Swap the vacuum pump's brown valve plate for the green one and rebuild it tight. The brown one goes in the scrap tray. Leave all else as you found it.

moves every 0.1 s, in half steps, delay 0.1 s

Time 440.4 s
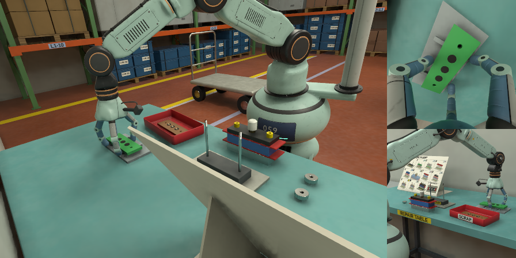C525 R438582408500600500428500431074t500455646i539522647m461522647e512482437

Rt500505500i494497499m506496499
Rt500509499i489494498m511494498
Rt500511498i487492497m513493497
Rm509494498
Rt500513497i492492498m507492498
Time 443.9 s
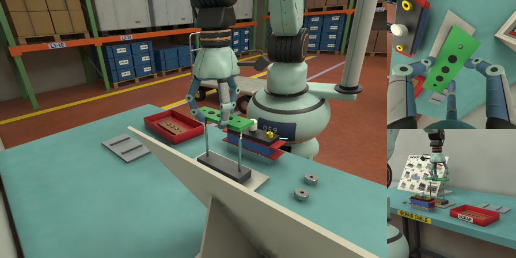C525 R512549368500600500427500432059t500457647i530518646m470518646e557447432

R500500500
hold
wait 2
R502504500500498500500
R502508502
R502510502500498500500
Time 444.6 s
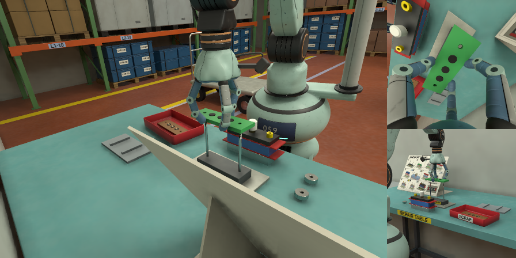C525 R512550369500600500427500431059t500457647i530518646m470518646e557447431

R500510500
R500512500
R500512500
R500510500
R500510500
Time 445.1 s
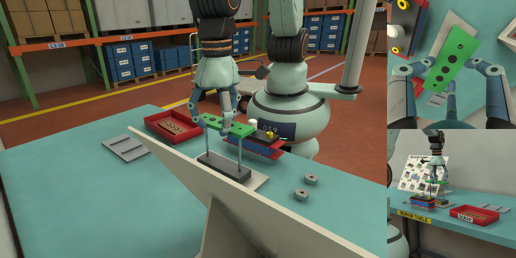C525 R512553369500600500428500431059t500457647i530518646m470518646e556448430

R500508500
hold
hold
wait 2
R500510500
R500522500
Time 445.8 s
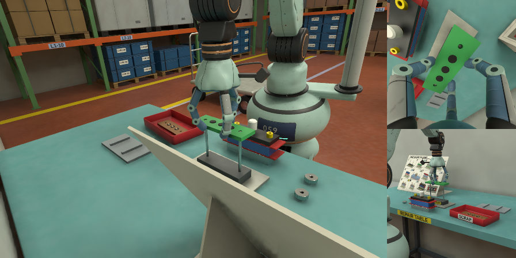C525 R512555369500600500428500431059t500457647i530518646m470518646e556448430

R500536500
R500544500
R500546500
R500546500
R500546500
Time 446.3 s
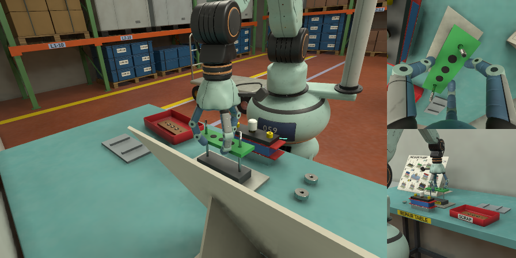C525 R512567368500600500428500431059t500457647i530518646m470517646e553452426

R500546500
R500542500
R500536500
R500526500
R500518502
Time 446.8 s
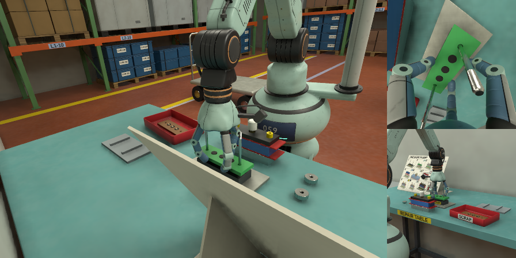C525 R512577368500600500428500431059t500457647i530518646m470517646e550457421

R500510500
R500502500
hold
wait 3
Rt500507499i499496500m501496500
Rt500499500i499500500m501500500
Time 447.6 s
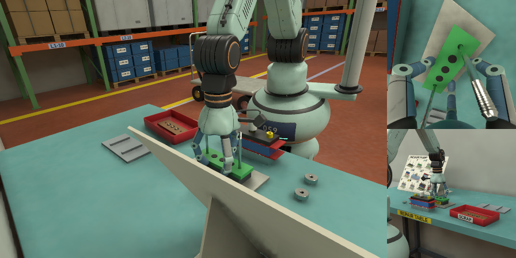C525 R512578369500600500427500431059t500457647i530518646m470517646e550457421

Rt500498500i502501500m498501500
Rt500496500i504502500m496502500
Rt500490500i513506500m487507500
Rt500486499i517508500m482509500
Rt500493499i513507500m486507500
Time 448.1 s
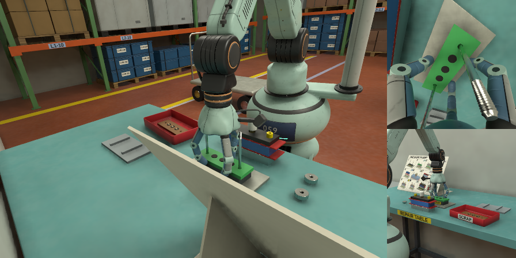C525 R512578369500600500428500431076t500448647i538522646m463522646e550457421

Rt500499499m493503500
Rt500502500i502501500
hold
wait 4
R500482500
R500462500
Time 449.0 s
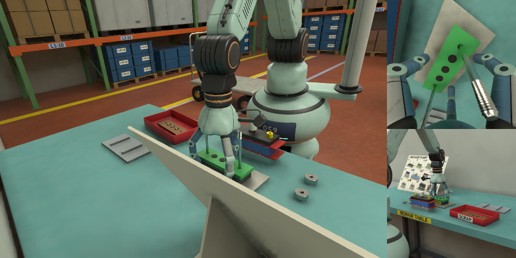C525 R512578369500600500428500431094t500445646i547527646m453527646e550456422

R500440500
R500424500
R500414502
R507410507
R527420525
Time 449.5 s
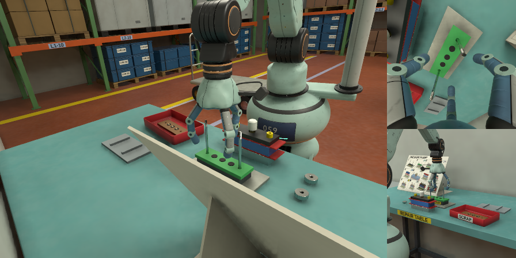C525 R513556369500600500428500431094t500445646i547527646m453527646e556448430

R552438546
R569464564
R575492571
R571518566502502498500
R559534553
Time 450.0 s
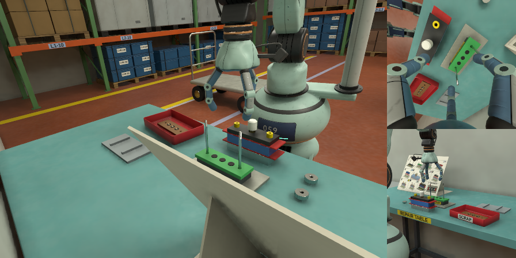C525 R528548384499600499428499431094t500445646i547527646m453527646e569438446

R534540532
R514536514500500500500
R504524503
hold
hold
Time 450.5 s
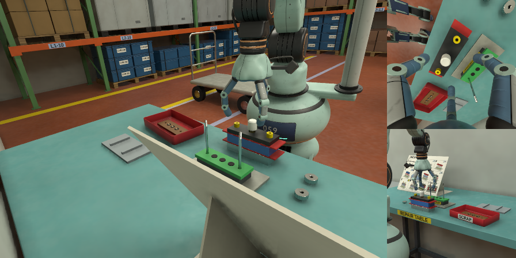C525 R535556390500600500427500432094t500445646i547527646m453527646e570438447

R500500500
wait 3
R500512500
R500528500
R502546500
R502560500
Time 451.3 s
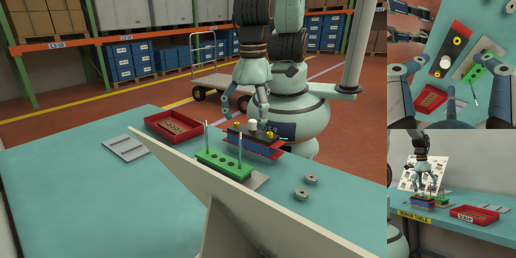C525 R535560390500600500427500432094t500445646i547527646m453527646e568439443

R500570500
R500572500
R500566500
R500554502
R500540502
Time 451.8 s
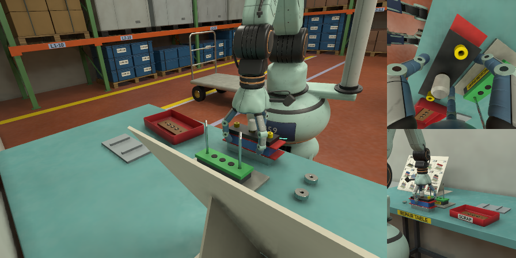C525 R535579390500600500427500432094t500445646i547527646m453527646e561446432

R500526500
R500512500
hold
hold
Rt500506500i494497500m506497500
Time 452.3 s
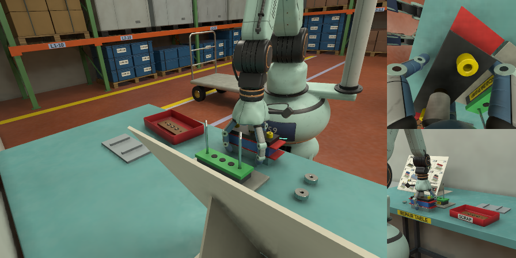C525 R535584390500600500427500432094t500445646i547527646m453527646e559447430

Rt500512500i489494500m511494500
Rt500512500i489494500m511494500
Rt500512500i490494500m510495500
Rt500502500i497498500m503498500
R500500498t500506499i493496499m507496499
